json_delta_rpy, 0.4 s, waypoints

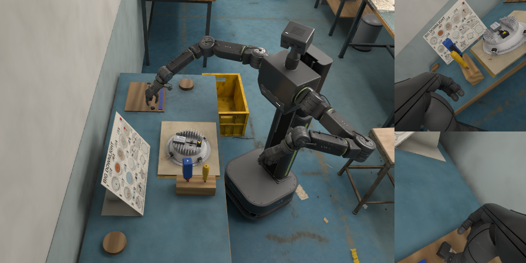R 627 -445 46, 0 0 -100, 100 -3 0, 21, tips 13 16 104, 13 63 105, 6 37 62, -8 34 55, -18 33 50. L 418 329 230, 0 0 -100, -91 42 1, 53, tips 13 -7 104, 20 -72 105, 5 -72 105, -9 -34 55, -18 -32 50. Base. Camera 1214 919 1410, -38 -56 -74, -86 51 5

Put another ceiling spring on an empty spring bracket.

{"right": {"position": {"x": -1.6, "y": -2.0, "z": -33.2}, "rotation": {"roll": 0.1, "pitch": -0.4, "yaw": 1.0}, "thumb": {"thumb_x": 0.4, "thumb_y": -0.4, "thumb_z": 0.0}, "index": {"index_x": -0.2, "index_y": -0.2, "index_z": 0.0}, "middle": {"middle_x": 0.0, "middle_y": -0.1, "middle_z": 0.0}, "ring": {"ring_x": 0.0, "ring_y": 0.0, "ring_z": -0.2}, "little": {"little_x": 0.4, "little_y": 0.1, "little_z": -0.5}}, "left": {"position": {"x": -0.1, "y": -0.2, "z": 0.1}, "grip": 0.66, "thumb": {"thumb_x": 0.3, "thumb_y": 0.8, "thumb_z": -0.1}, "index": {"index_x": 0.0, "index_y": 0.1, "index_z": 0.0}, "middle": {"middle_x": -0.1, "middle_y": -0.1, "middle_z": 0.0}, "ring": {"ring_x": -0.1, "ring_y": 0.0, "ring_z": -0.8}, "little": {"little_x": 0.6, "little_y": -0.1, "little_z": -0.7}}, "base": {"forward": 0.1, "left": -0.1, "turn_left": 0.0}}
